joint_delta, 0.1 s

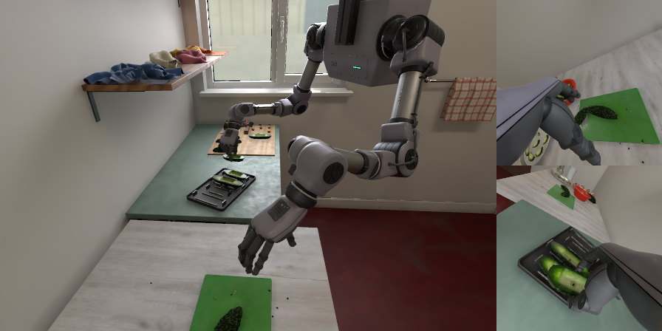R joints -3 23 101 48 -69 -43, 433 -319 99, 0 0 -100, 71 70 0, 26, tips 14 18 124, 23 73 126, 5 45 63, -12 42 56, -28 39 51. L joints 23 24 88 24 -74 -1, 592 424 239, 0 0 -100, -100 0 0, 96, tips 15 12 123, 26 -105 124, 5 -106 125, -16 -106 122, -40 -102 103. Torso joints 585. Base. Camera 777 797 674, -32 -82 -47, -93 37 -3

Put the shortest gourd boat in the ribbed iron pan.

R576386449380468507485t503515497i499485496m500500500r500500500l500500500 L500500499501500500500 B500500500
